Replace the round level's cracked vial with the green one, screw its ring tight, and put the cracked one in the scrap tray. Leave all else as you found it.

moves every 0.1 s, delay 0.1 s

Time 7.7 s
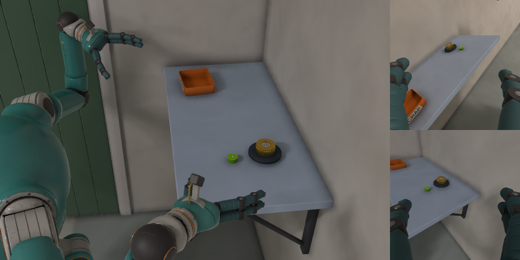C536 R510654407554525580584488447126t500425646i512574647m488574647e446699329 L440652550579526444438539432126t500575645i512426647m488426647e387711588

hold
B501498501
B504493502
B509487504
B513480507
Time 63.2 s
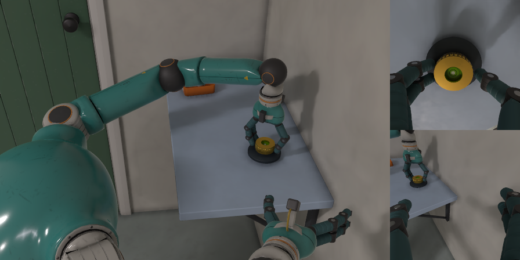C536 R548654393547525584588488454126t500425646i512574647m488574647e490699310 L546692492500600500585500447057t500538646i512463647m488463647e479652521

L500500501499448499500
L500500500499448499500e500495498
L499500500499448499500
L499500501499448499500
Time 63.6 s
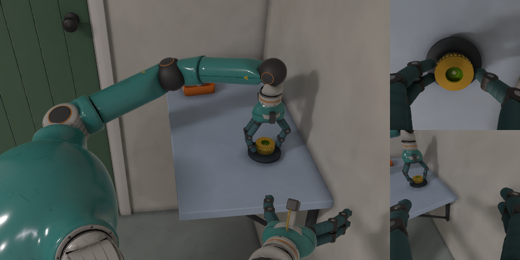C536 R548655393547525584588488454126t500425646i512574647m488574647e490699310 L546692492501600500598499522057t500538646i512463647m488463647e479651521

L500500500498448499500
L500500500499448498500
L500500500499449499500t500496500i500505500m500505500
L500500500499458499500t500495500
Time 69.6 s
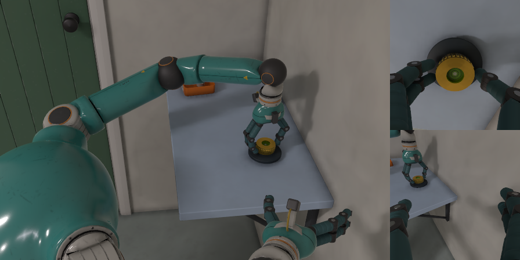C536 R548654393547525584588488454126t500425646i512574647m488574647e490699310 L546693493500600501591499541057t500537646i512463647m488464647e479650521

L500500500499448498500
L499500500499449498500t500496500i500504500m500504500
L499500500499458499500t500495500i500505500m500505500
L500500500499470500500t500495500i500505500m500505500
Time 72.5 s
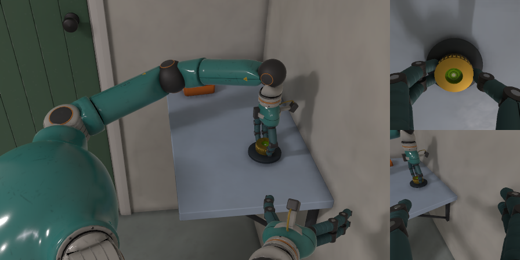C536 R548654393547525584588488454126t500425646i512574647m488574647e490699310 L546693492501600500509500400045t500531645i512469647m488468646e479653522

L499501500502552502500i500512497m500514497
L499501500502553502500
L499501500502553501500
L499501500502552501500
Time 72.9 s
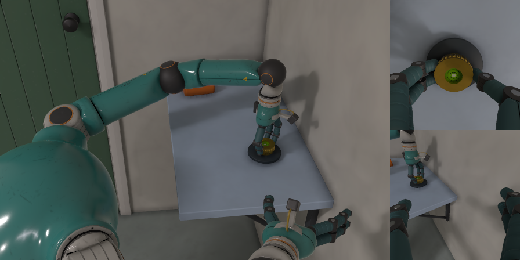C536 R548654393547525584588488454126t500425646i512574647m488574647e490699310 L545693492500600500436500423045t500531645i512469647m488468647e480654522

L500501500502552501500
L500501500502551501500
L500501500501542501500
L500501500501530500500t500489498i500509498m500511498
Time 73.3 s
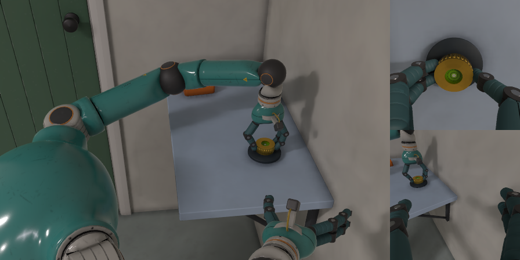C536 R548654393547525584588488454126t500425646i512574647m488574647e490699310 L545693492500600500401500487045t500531645i512469647m488468647e480655522

L500500500501516500500t500496499i500503499m500504499
L501498500500502499500t500501500i500499500m500499500
L501497500500488499500t500502500i500498500m500498500
L500497500500476499500t500503500i500497500m500497500
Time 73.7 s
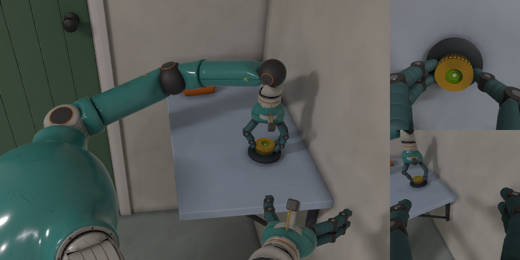C536 R548654393547525584588488454126t500425646i512574647m488574647e490699310 L545693492500600500400500504048t500533645i512468647m488467647e480655522

L500498500499463499500t500503500i500496500m500496500e498493500
L500498500499453498500m500498500
L501497500499449498500t500502500i500497500
L500499499499448499500t500502500
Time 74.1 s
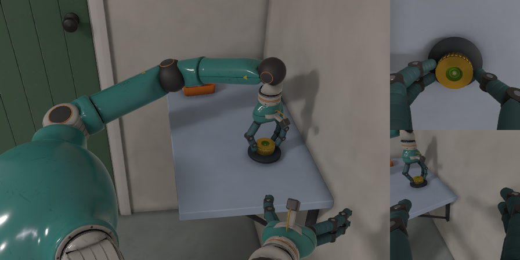C536 R548654393547525584588488454126t500425646i512574647m488574647e490699310 L545692492501600501415501448055t500536645i512465647m488464647e479652522

L500498500499448499500i500499500
L500498500499448498500
L500498500499448498500
L500498501498448499500
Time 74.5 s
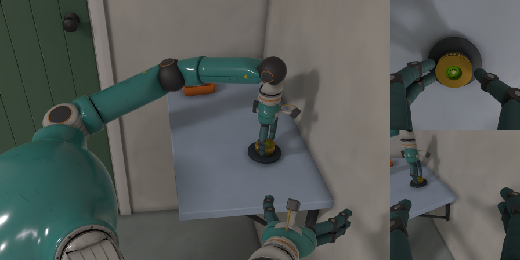C536 R548654393547525584588488454126t500425646i512574647m488574647e490699310 L545691492501600501475501403057t500537645i512463647m488464647e479652521

L501498501498447499500
L501498501499447499500
L500498500499448499500
L499498500499448498500
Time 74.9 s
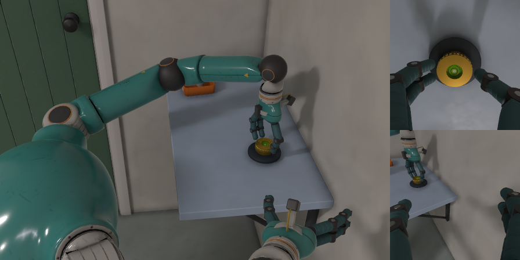C536 R548654393547525584588488454126t500425646i512574647m488574647e490699310 L546690492500600500551500414057t500537645i512463647m488464647e479651521

L500498500499448498500
L500498500499448499500
L500498499499448499500
L500498500499448499500
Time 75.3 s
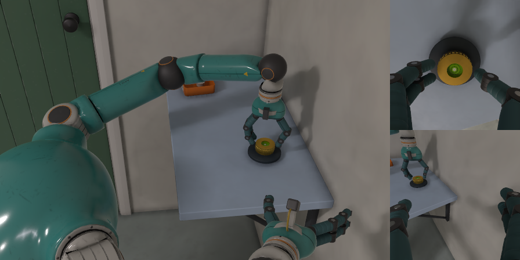C536 R548654393547525584588488454126t500425646i512574647m488574647e490699310 L545689492500600500597500474057t500537645i512463647m488464647e479650521

L500498500499448499500
L500498500499447499500t500496501i500504500m500504500
L500498500499447498500t500495501i500505500m500505500
L500498500499448498500i500505500m500505500e498494500
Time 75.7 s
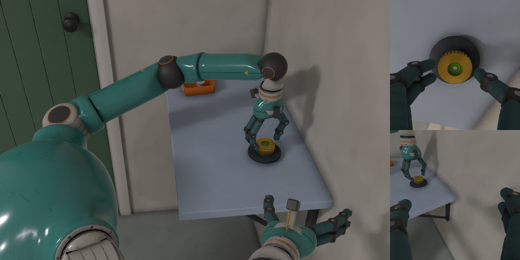C536 R548654393547525584588488454126t500425646i512574647m488574647e490699310 L546688492500600500587500550053t500535645i512465647m488465647e479649520

L500499500499448499500t500495500i500505500m500505500
L500499500499449499500t500496500i500505500m500505500
L500500500499458499500t500494498i500504499m500504499
L500500500499470499500t500498500i500503500m500502500
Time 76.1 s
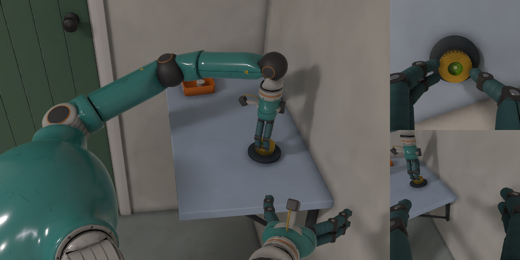C536 R548654393547525584588488454126t500425646i512574647m488574647e490699310 L546688492500600501530499595042t500530646i512471647m488471647e478647520

L500500500499484499500i500501500m500501500
L500500500500494500500
hold
hold
